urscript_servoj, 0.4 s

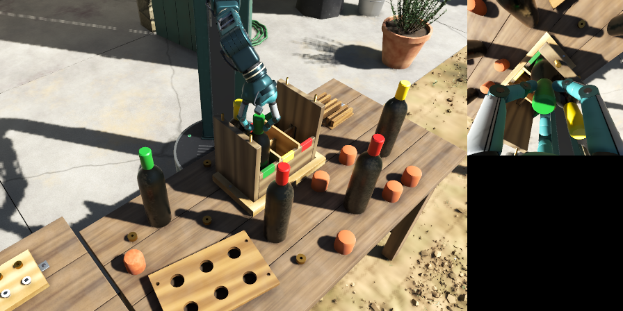R joints -11 50 49 32 -72 128, 657 171 286, 2 2 -100, -50 -87 -3, 30, tips 0 -24 152, 20 11 151, -20 12 152. Torso joints 789. Base. Camera 1513 159 1037, -69 -5 -72, -7 100 0
servoj([-0.1921, 0.8695, 0.8558, 0.5532, -1.2491, 2.2330])
rq_move(203)
set_thumb([0.000, -0.024, 0.152])
set_index([0.020, 0.011, 0.151])
set_middle([-0.020, 0.012, 0.152])
set_torso([0.789])
set_base([0.000, 0.000, 0.0000])

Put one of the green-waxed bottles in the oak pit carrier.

servoj([-0.1919, 0.8660, 0.8638, 0.5513, -1.2569, 2.2367])
rq_move(179)
set_thumb([0.000, -0.032, 0.152])
set_index([0.026, 0.016, 0.152])
set_middle([-0.027, 0.016, 0.152])
set_base([0.000, 0.000, -0.0004])
